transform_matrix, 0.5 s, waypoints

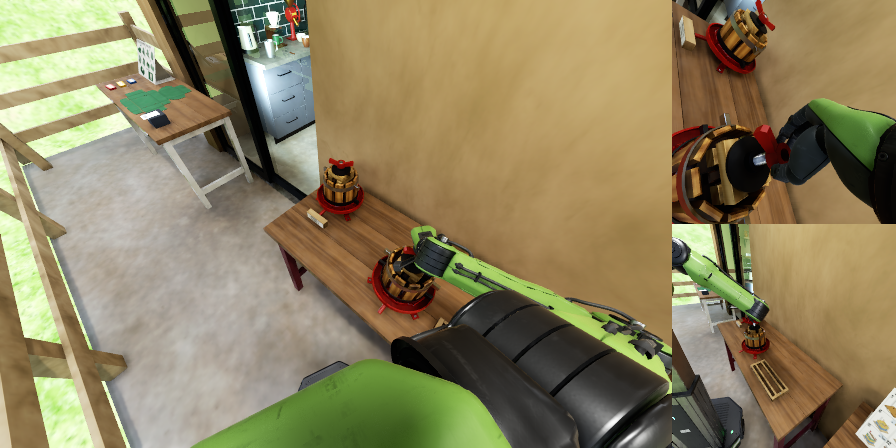R 343 -410 300, -6 -34 -94, 91 -40 9, 28, tips 15 24 124, 24 66 125, 6 68 125, -10 43 56. Base. Head -23 53. Camera 119 -30 901, 56 -24 -80, -39 -92 0
matrix: 0.402 0.914 -0.056 0.343 0.852 -0.396 -0.343 -0.410 -0.336 0.089 -0.938 0.300; gripper: 0.028; thumb: 0.015 0.024 0.124; index: 0.024 0.066 0.125; middle: 0.006 0.068 0.125; ring: -0.010 0.043 0.056
base: 0.000 0.000 0.000
head: -0.400 0.919

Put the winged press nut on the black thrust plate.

matrix: 0.496 0.863 -0.095 0.345 0.806 -0.498 -0.319 -0.411 -0.323 0.081 -0.943 0.306; gripper: 0.014; thumb: 0.017 0.042 0.119; index: 0.023 0.058 0.123; middle: 0.007 0.060 0.123; ring: -0.010 0.042 0.056
head: -0.399 0.920
